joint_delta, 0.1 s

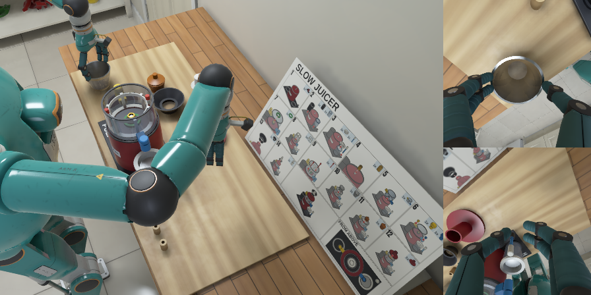R joints 89 64 -73 93 -83 89 -10, 494 -240 190, -2 0 -100, -52 -85 1, 19, tips 0 -19 146, 12 18 146, -12 18 146. L joints 73 93 -81 127 -94 68 -83, 335 342 92, 1 1 -100, -71 -71 -1, 81, tips 0 51 145, 12 -47 146, -12 -48 146. Torso joints 483. Base. Camera 217 -823 1007, 28 56 -78, 89 -45 0

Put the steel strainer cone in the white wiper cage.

R494499495499489494492501t500500500i500500500m500500500 L500500500499501500499489t500493500i500505500m500505500 B500500500
